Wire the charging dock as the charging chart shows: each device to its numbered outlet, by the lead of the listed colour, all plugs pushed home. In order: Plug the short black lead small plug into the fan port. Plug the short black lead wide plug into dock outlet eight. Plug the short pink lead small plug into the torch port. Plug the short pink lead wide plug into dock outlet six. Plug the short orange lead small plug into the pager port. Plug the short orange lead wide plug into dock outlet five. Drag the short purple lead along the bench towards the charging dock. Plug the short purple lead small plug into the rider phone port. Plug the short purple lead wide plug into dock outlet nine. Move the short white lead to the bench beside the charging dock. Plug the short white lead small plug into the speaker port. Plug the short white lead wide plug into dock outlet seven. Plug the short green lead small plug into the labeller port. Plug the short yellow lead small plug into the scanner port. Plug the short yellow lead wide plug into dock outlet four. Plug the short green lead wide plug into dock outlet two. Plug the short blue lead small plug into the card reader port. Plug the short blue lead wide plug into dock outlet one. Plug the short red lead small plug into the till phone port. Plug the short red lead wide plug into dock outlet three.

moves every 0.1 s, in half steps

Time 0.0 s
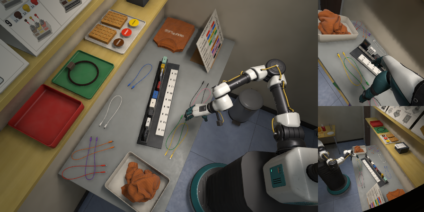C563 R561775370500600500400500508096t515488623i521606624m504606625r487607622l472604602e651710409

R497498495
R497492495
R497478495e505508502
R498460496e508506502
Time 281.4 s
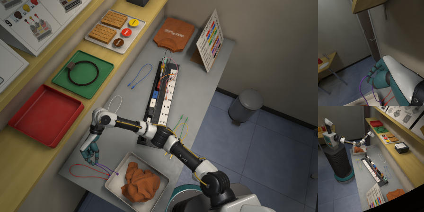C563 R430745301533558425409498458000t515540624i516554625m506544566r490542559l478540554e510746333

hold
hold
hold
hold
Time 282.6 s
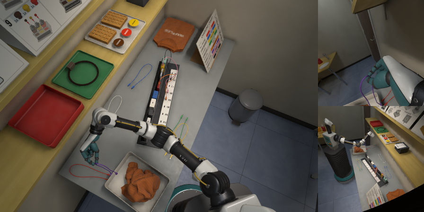C563 R430745301533558425409498458000t515540624i516554625m506544566r490542559l478540554e510746333

hold
hold
hold
hold
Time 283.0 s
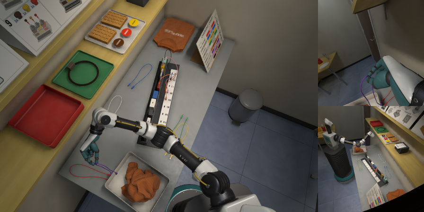C563 R430745301533558425409498458000t515540624i516554625m506544566r490542559l478540554e510746333

hold
R506492497500500498500
R517470489495504495500
R529442479489508492500
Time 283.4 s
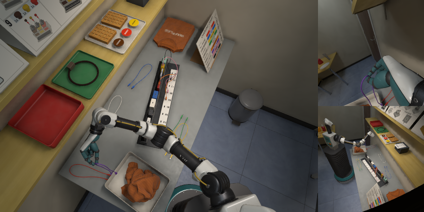C563 R430744300533556424409499459000t515540624i516554625m506544566r490542559l478540554e511746334

R540424472488510488500
R543416467490510485500i501496499
R547414464494508487500l500500499
R551418464500504490500
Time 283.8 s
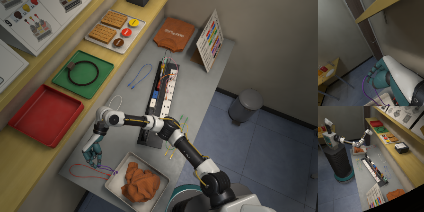C563 R438728294532548419406504465000t515539624i517554625m506544566r490542559l478540554e518739342

R558426459509500493500
R564438456515496494500t500505499i500496499
R571452451519492491500t500506498i500494498m500500499r500501499
R577462450521490491500t501508497i501493497m500501498l500501499
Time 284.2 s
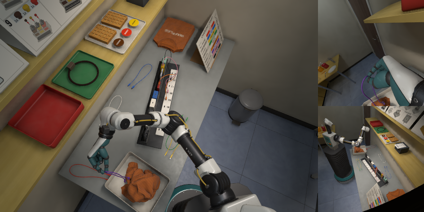C563 R451716286537554424407513464000t515539624i516554625m506544566r490542558l478540553e522732345

R581468447521490493500t501509497i502491497r500501498
R581472449519490495500t501511496i502490496m500501498l500501499
R576476452517490495500t501512496i502489496
R566478457514492496500
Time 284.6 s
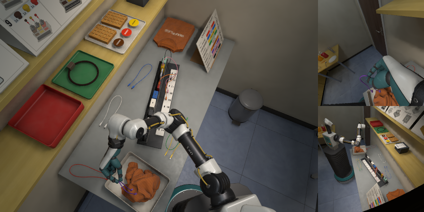C563 R467711277544562435411522461000t516540624i517553625m506545564r490543557l478542552e523729346

R540484472r499501499l501500499
R518490487502498500500
Rt500511496i501490496m500500499
Rt500507498i500494498
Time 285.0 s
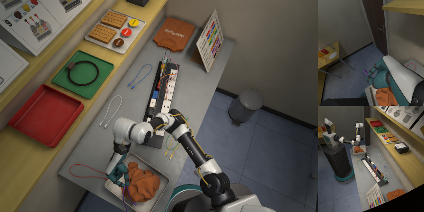C563 R472710274545564437411523460000t516540624i517553625m506545563r490543556l478542551e523728346

R499498496t500505499i500496499m500499500r500499501l500500501
Rm500499502
Rr500499502l500499502
Ri501495498m500500502
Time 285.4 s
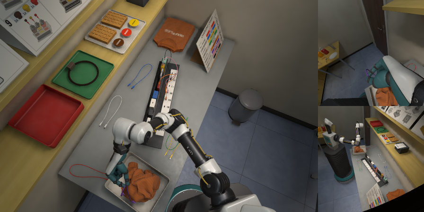C563 R472710273545563437412523460000t515539624i516554625m506544564r490542557l478541552e523728346

Rt501506498
R500486498e498494498
R500470498e497478496
R501452496m500500501e493466495
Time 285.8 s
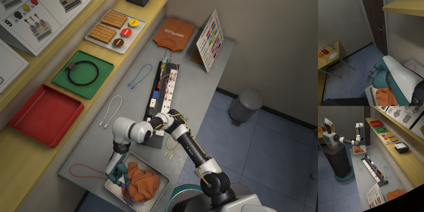C563 R472708274545563437412524460000t515540624i517554625m506545565r490542558l478541553e522728345

R501442496e489462492
R499446496e489464492
R497454496e497460496
R499468496e518450511
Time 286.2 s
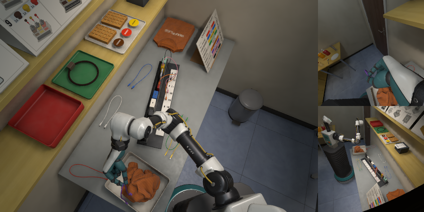C563 R472697274545563437411523460000t515540624i517554625m506545566r490542558l478541553e519721343

Re523462515
hold
hold
R500498498
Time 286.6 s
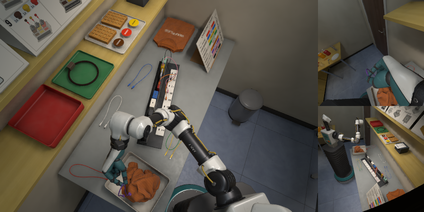C563 R472696274545563437412524460000t515540624i517554625m506545566r490542558l478541553e522716345

hold
hold
hold
hold
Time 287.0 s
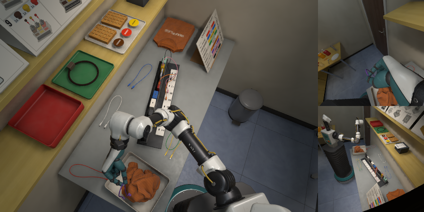C563 R472696274545563437412523460000t515540624i517554625m506545566r490542558l478541553e521716345

hold
hold
hold
hold
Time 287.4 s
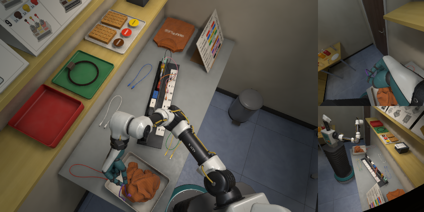C563 R472696274545563437412523460000t515540624i517554625m506545566r490542558l478541553e521716345

B499499499
hold
B499498499
B499498498
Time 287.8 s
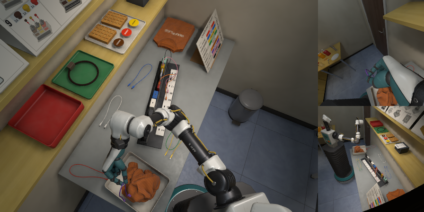C563 R472696274545563437411523460000t515540624i517554625m506545566r490542558l478541553e522716345

B498497498
B498497498
B498497497
B497497497
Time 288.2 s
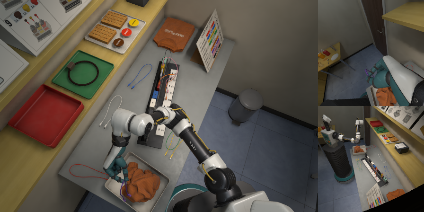C563 R473696277545563437411523461000t515540624i517554625m506545566r490542558l478541553e523716347

B497497497
B497496497
B497496496
B497495496
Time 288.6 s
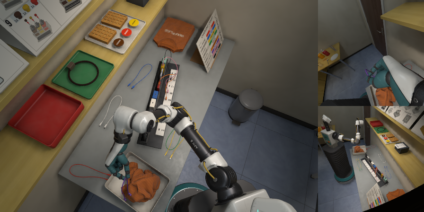C563 R474696279544563437411523461000t515540624i517554625m506545566r490542558l478541553e525716350

B497496496
B497495496
B496495496
B496495496
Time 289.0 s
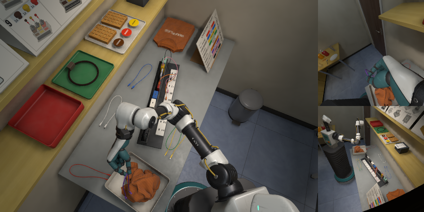C563 R475696283543563436410524462000t515540624i517554625m506545566r490542558l478541553e527716352

B497496496
B497496496
B497496497
B497496497
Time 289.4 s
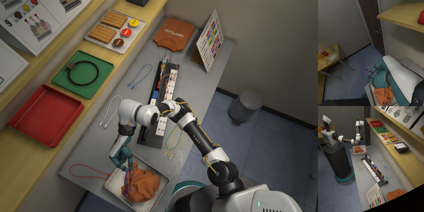C563 R477696286543563436410523463000t515540624i517554625m506545566r490542558l478541553e529716355

B497496496
B497496496
B497496497
B497496497
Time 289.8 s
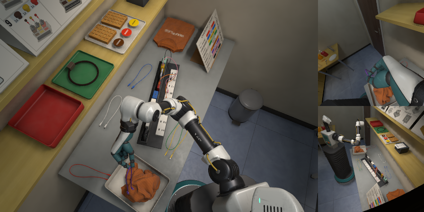C563 R478696289542563435410523464000t515540624i517554625m506545566r490542558l478541553e531716357

B497496497
B498497497
B498498498
B499498498
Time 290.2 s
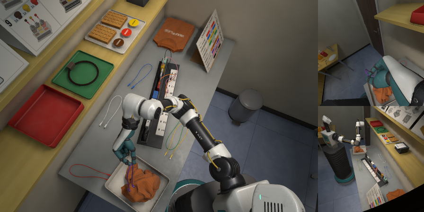C563 R479696292542563435409523465000t515540624i517554625m506545566r490542558l478541553e532716359

B499498499
hold
B499499499
hold
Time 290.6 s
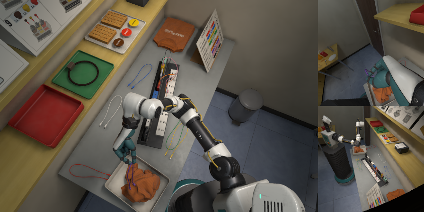C563 R479696292541563435409523465000t515540624i517554625m506545566r490542558l478541553e533716360

hold
B498498498
B496495496
B493491493
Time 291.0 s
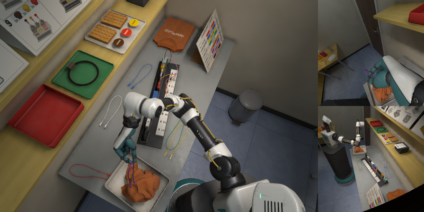C563 R479696293541564435409524466000t515540624i517554625m506545566r490542558l478541553e534716362

B491487489
B488483486
B485481483
R503496497 B482478481
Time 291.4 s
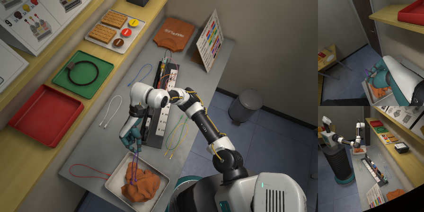C563 R484696305539563433408524469000t515540624i517554625m506545566r490542558l478541553e542716371

B481475478
B479472476
B477470474
B475468472
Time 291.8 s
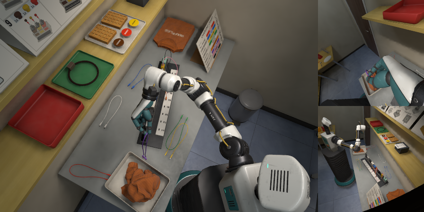C563 R494696324534563431406524475000t515540624i517554625m506545566r490542558l478541553e555716386

B475467471
B474466470
B473465470
B472464469
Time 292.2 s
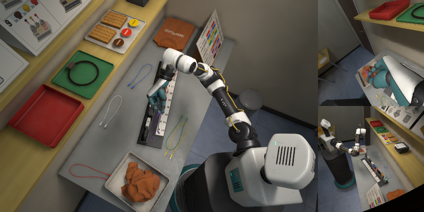C563 R508696348528563428404524484000t515540624i517554625m506545566r490542558l478541553e574717405

B472464469
B472464468
B472465469
B474467471
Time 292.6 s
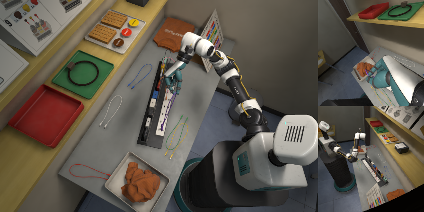C563 R526696372521563426403523492000t515540624i517554625m506545566r490542558l478541553e596717422

B475469473
B476469473
B478471475
B481474478
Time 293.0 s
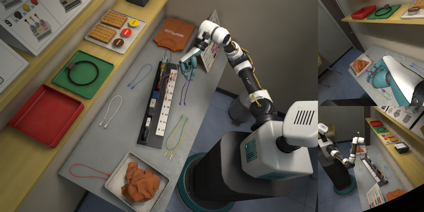C563 R542696390516563424403523500000t515540624i517554625m506545566r490542558l478541553e616717435

B483477480
B485480483
B487484485
B490487488
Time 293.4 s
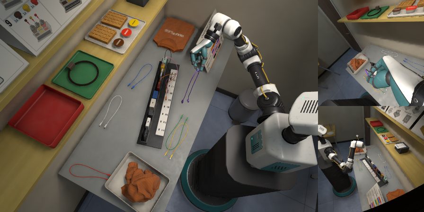C563 R554696402512563424403523505000t515540624i517554625m506545566r490542558l478541553e630717443

B493490491
B495493495
hold
hold
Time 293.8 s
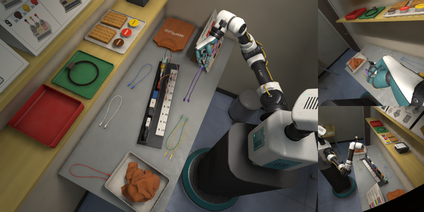C563 R558696406510563423403523506000t515540624i517554625m506545566r490542558l478541553e635717446

hold
hold
hold
hold
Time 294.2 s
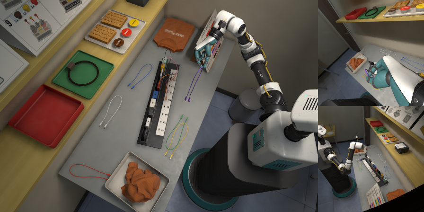C563 R558696406511563423403523506000t515540624i517554625m506545566r490542558l478541553e635717446

hold
hold
hold
hold
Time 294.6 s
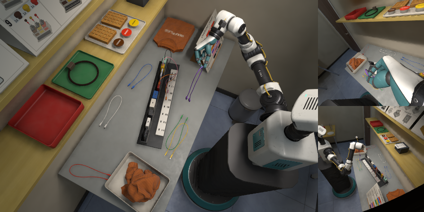C563 R558696406510563423403523506000t515540624i517554625m506545566r490542558l478541553e635716446

hold
hold
hold
hold
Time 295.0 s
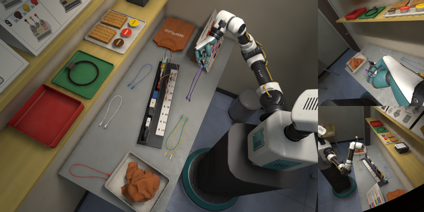C563 R558696406510563423403523506000t515540624i517554625m506545566r490542558l478541553e635717446

hold
hold
hold
hold
